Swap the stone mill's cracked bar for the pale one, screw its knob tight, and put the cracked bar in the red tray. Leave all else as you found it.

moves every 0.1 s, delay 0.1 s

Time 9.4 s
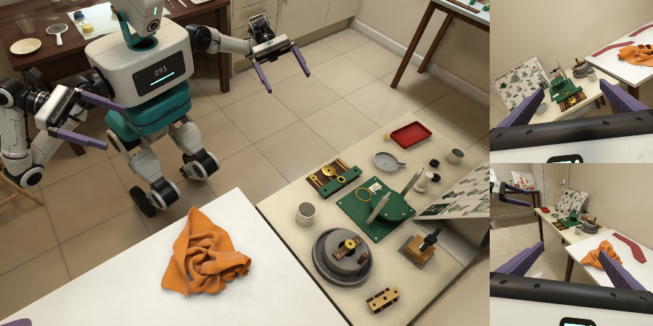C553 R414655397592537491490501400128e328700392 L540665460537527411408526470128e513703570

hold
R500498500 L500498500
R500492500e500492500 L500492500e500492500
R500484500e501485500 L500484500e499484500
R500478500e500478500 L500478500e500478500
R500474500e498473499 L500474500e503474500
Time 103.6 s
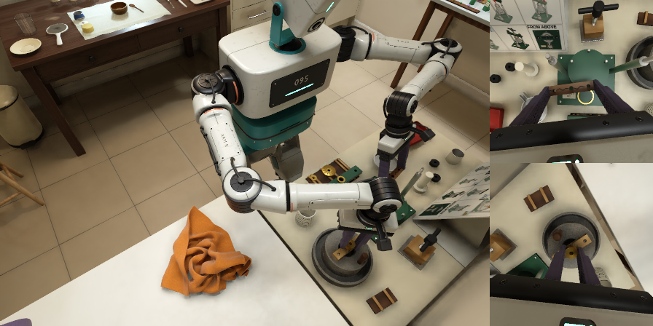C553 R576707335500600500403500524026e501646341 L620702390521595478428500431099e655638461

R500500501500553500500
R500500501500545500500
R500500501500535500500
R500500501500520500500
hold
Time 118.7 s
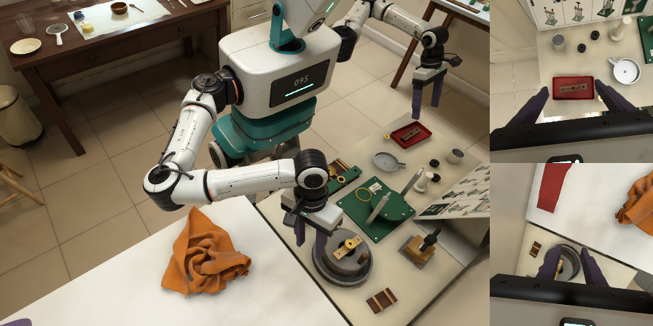C553 R543684322514597480428523566044e461639339 L671698462521593469419499442107e617639547

hold
hold
hold
hold
hold
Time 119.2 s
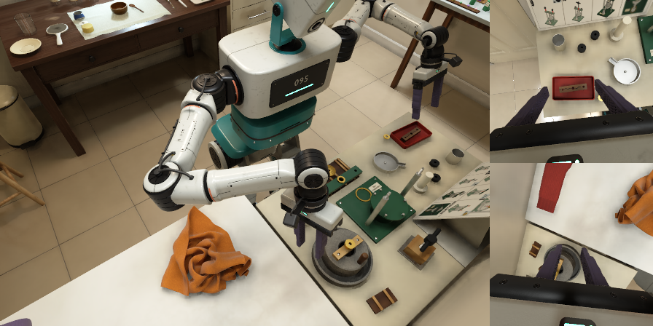C553 R543684322514597480428523566044e461639339 L671698462521593469419499442107e617639547

done
